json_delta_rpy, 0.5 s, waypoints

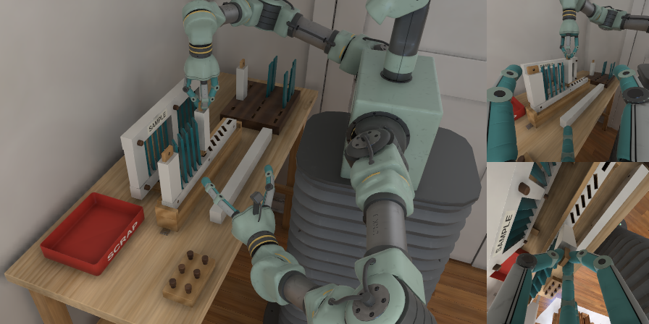R 501 -47 229, 0 -1 -100, -100 6 0, 3, tips 0 -14 146, 6 4 144, -6 4 144. L 321 236 196, 56 -83 6, -74 -46 50, 142, tips 0 82 147, 71 -41 147, -71 -41 147. Base. Camera 124 945 847, 20 -76 -61, -96 -27 2

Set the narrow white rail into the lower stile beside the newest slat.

{"right": {"position": {"x": 0.0, "y": 0.0, "z": -16.0}, "rotation": {"roll": 0.0, "pitch": 0.0, "yaw": 0.3}, "grip": 0.05, "thumb": {"thumb_x": 0.0, "thumb_y": 24.0, "thumb_z": -15.0}, "index": {"index_x": -7.0, "index_y": -17.9, "index_z": -10.0}, "middle": {"middle_x": 6.0, "middle_y": -16.0, "middle_z": -8.0}}, "left": {"position": {"x": 0.1, "y": -0.5, "z": 0.1}, "rotation": {"roll": 0.1, "pitch": 0.0, "yaw": 0.0}}, "base": {"forward": -0.2, "left": -0.3, "turn_left": 0.0}}
